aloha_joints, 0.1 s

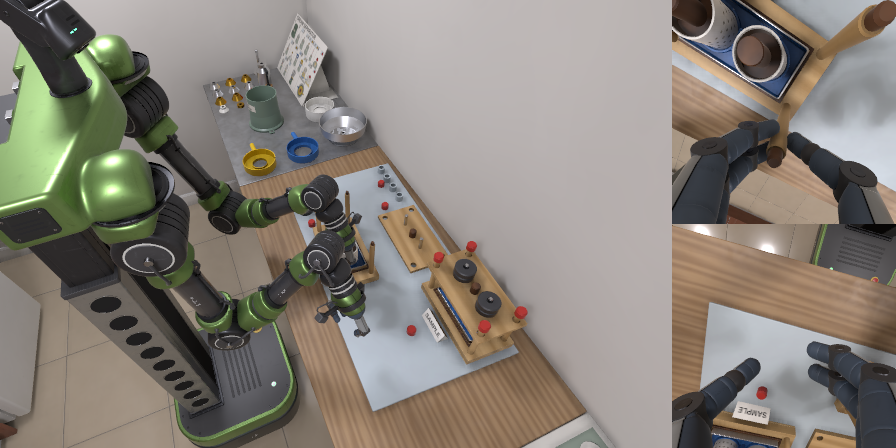R joints 12 1 137 -36 -111 -142, 399 -350 191, 0 0 -100, -32 95 0, 43, tips 0 -31 145, 12 30 147, -12 30 147. L joints -42 22 104 14 -92 158, 461 -144 165, -1 7 -100, 38 -92 -7, 6, tips 0 10 145, 12 -13 147, -12 -13 147. Torso joints 616. Base. Camera 230 -763 1085, 22 61 -76, 92 -38 -4
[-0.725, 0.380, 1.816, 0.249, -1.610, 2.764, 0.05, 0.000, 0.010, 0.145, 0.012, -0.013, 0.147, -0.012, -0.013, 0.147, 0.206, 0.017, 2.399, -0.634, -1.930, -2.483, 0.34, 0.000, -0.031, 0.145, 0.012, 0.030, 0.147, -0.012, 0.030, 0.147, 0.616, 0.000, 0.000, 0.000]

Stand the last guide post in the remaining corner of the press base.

[-0.725, 0.382, 1.819, 0.249, -1.615, 2.766, 0.08, 0.000, 0.013, 0.145, 0.012, -0.015, 0.146, -0.012, -0.015, 0.147, 0.206, 0.017, 2.399, -0.634, -1.930, -2.483, 0.34, 0.000, -0.031, 0.145, 0.012, 0.029, 0.147, -0.012, 0.030, 0.147, 0.616, 0.000, 0.000, 0.000]
